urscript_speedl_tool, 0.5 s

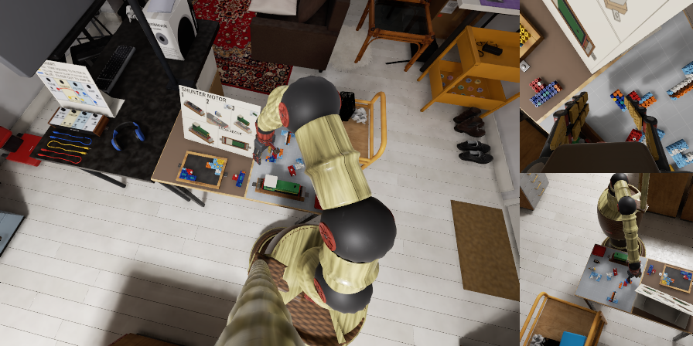R 22 930 455, -1 100 -1, 74 1 67, 75. Base. Camera 1003, 0 93 36, 100 0 0

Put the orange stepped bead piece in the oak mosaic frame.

speedl(in_tool([-0.044, 0.092, 0.029, 0.00, -0.01, -1.03]), a=5)
rq_move(110)
set_base([0.000, 0.000, 0.000])
